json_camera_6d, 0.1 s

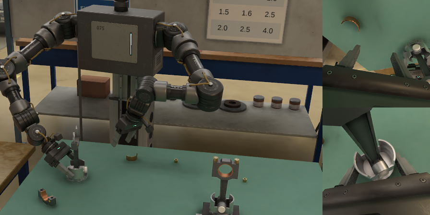R -339 247 1836, 76 65 0, -31 35 -89, 80. L -165 140 1909, -41 77 48, -62 15 -77, 74. Camera 969, 4 -92 -38
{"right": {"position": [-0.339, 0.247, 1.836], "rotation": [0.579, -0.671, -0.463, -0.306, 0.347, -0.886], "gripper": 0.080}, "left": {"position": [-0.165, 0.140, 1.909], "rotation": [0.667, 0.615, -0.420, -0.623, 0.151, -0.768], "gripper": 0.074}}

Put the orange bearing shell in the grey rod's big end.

{"right": {"position": [-0.339, 0.247, 1.837], "rotation": [0.573, -0.674, -0.465, -0.307, 0.350, -0.885], "gripper": 0.066}, "left": {"position": [-0.144, 0.140, 1.942], "rotation": [0.548, 0.594, -0.590, -0.791, 0.139, -0.595], "gripper": 0.074}}
